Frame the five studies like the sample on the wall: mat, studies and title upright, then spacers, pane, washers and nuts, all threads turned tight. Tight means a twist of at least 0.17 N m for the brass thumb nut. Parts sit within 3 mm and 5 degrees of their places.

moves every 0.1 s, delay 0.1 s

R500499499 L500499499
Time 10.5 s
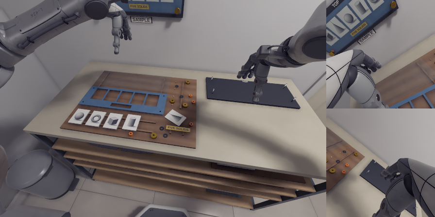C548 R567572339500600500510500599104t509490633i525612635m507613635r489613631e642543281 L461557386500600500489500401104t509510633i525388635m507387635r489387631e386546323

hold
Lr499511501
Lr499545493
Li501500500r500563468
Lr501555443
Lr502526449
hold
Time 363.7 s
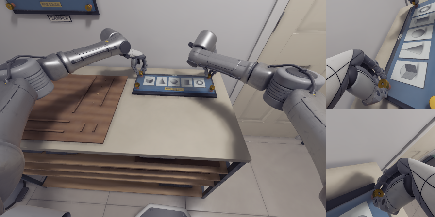C548 R563614416500600501588500547016t516535634i525567635m507568635r488547560e584562324 L466614422500600500423500436015t516464633i526431635m506435634r489453560e402560331

R500498497500503500500t501525490 Lt501474490i497517494m500506497
Rt501525490 L503497497500501500500t501474490
R500498497t501525490 Lt501474490
Rt500525490 Lt501474490m501507497
R500498497500501500500t500525490 L503498497501502500500t501474490
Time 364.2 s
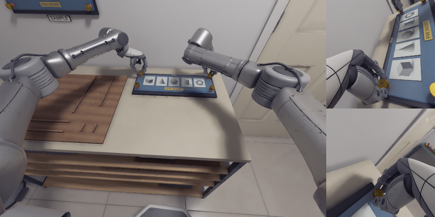C548 R562614416500600500593500537016t516536633i526567635m507568635r488547560e579562325 L466614422500600499416500445015t516464633i526431636m506435634r489453560e404560331

R500498497500507500500t500525490 L503498497501514501500t501474490
R500498498500514500500t500525490 L503498498500529501500t501474490
R500498498500513500500t500525490 L503498497500526500500t500474490
Rt500525490 Lt500475490i497519493m500505497
Rt500525490i498489496 L503497495500503500500t500475490m500503498
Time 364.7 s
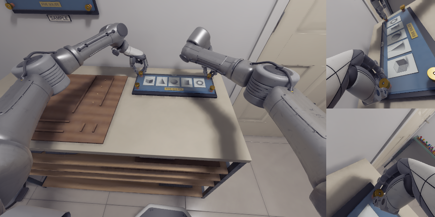C548 R563614416501600500597499523016t516536633i525566634m507569635r488547560e572562326 L465614422500600500405501470013t516463633i526430636m506438634r489453560e412560334

Rt500525490 Lt500476490m500502498
Rt500525490 Lt500476490
Rt500522492i499490497m499486494 Lt500479492i497516495
Rt500509497i499496499m500494498 Lt500491497i499507498m500501500
Rt500499500i500501500m501500500 Lt500501500i501500500m500500501
Rm500501500 Li500499500m500499500
Rt500499500 Li500499500
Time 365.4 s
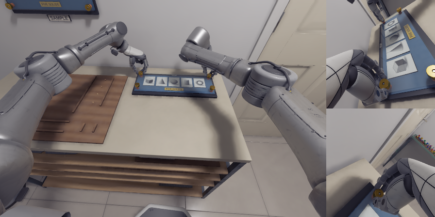C548 R562614416501600500597499522019t516534634i526568635m508571636r488547560e572562326 L466614422501600500404501472016t516466634i527430636m506437634r489453560e413560335

Ri499500500 Lt500499500i500498500m500499500
Rt500498500i499502500m500501500 Lt500500499i500497500m500498500
Rt499493500i499506500m500505499r500499502 Lt499505500i500494500m500492501r500501502
Rt499493500i500508500m500506499r501498506 Lt499507500m501488501r500503506
Rm500504499r501497507 Lt499507500i500498500r500503507
Ri500502500m499500500r501498507 Lt499503500m501496501r500502507
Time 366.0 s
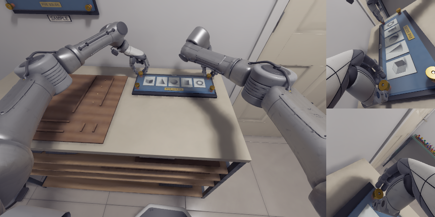C548 R562614416501600500598499522030t515528634i525574635m507575635r489546562e572562327 L466614422501600500404501473028t515471634i526424636m506429634r489454562e413560335

Ri500499500r500499505 Li499501500r500501505
Ri500498500 Lr500500504
Rm500499500r500500502 Lr500500502
hold
R501499498500491500500 L501499498500495501500
